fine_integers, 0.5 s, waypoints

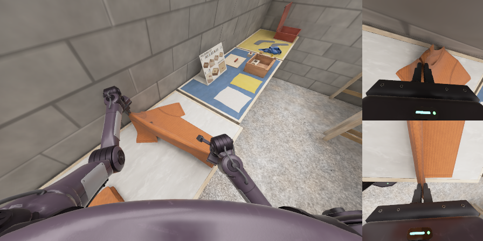R 369 -168 170, 16 -10 -98, 85 -49 19, 4. L 670 358 170, 22 1 -98, 85 -49 19, 6. Base. Head 0 52. Camera 131 0 784, 61 0 -79, 0 -100 0
36933,-16815,16978,25722,14886,1391,419,66988,35797,16972,26071,15274,2968,593,0,0,0,5,9093

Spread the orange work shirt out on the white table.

43144,-19823,22096,23903,15795,2436,0,67164,35775,22081,24214,16108,3800,0,-1,-13,-1,-23,9098
